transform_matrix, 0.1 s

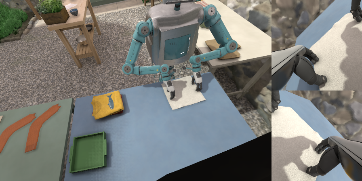R 374 -131 17, 2 0 -100, 100 2 2, 58, tips 15 10 124, 21 83 125, 4 83 125. L 365 88 17, 1 0 -100, -100 -2 -1, 55, tips 15 -12 124, 21 -82 126, 4 -81 125. Base. Camera 948 -444 938, -60 4 -80, 23 97 -12
right matrix: -0.022 1.000 0.016 0.374 1.000 0.022 -0.002 -0.131 -0.002 0.016 -1.000 0.017; gripper: 0.058; thumb: 0.015 0.010 0.124; index: 0.021 0.083 0.125; middle: 0.004 0.083 0.125
left matrix: 0.022 -1.000 0.014 0.365 -1.000 -0.022 -0.002 0.088 0.002 -0.014 -1.000 0.017; gripper: 0.055; thumb: 0.015 -0.012 0.124; index: 0.021 -0.082 0.126; middle: 0.004 -0.081 0.125
base: 0.000 0.000 0.000

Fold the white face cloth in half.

right matrix: -0.023 1.000 0.018 0.374 1.000 0.023 -0.002 -0.131 -0.003 0.018 -1.000 0.014; gripper: 0.038; thumb: 0.016 0.016 0.124; index: 0.021 0.078 0.125; middle: 0.004 0.078 0.125
left matrix: 0.022 -1.000 0.014 0.365 -1.000 -0.022 0.000 0.089 0.000 -0.014 -1.000 0.013; gripper: 0.025; thumb: 0.017 -0.036 0.120; index: 0.021 -0.067 0.124; middle: 0.004 -0.072 0.123
